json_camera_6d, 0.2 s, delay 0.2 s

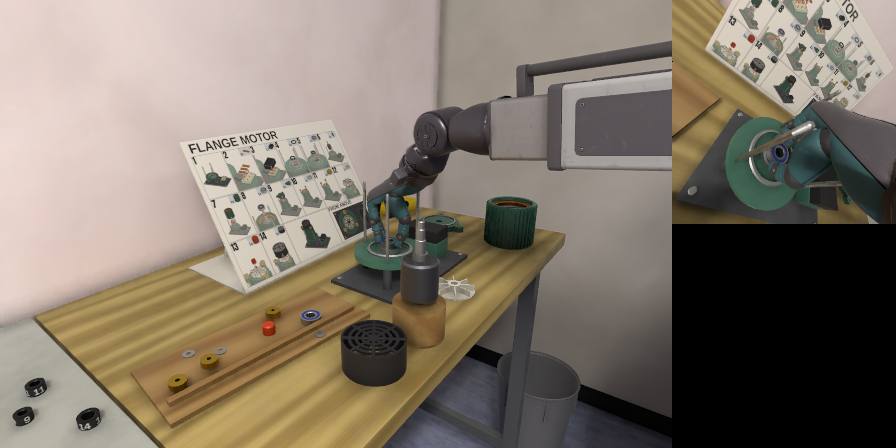R 97 25 800, 9 93 37, -65 -22 73, 27, tips 15 24 122, 24 65 123, 6 66 122, -8 29 64, -17 31 57. Base. Camera 1194, -4 -94 -33
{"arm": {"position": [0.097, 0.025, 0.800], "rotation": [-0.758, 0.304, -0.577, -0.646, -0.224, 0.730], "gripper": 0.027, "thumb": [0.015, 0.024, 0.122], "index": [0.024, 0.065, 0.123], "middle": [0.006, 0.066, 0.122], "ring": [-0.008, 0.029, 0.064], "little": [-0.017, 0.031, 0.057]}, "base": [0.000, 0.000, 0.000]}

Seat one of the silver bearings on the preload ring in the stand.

{"arm": {"position": [0.097, 0.027, 0.801], "rotation": [-0.758, 0.304, -0.577, -0.646, -0.224, 0.730], "gripper": 0.012, "thumb": [0.017, 0.037, 0.119], "index": [0.023, 0.059, 0.122], "middle": [0.006, 0.060, 0.120], "ring": [-0.008, 0.030, 0.063], "little": [-0.016, 0.031, 0.058]}, "base": [0.000, 0.000, 0.000]}
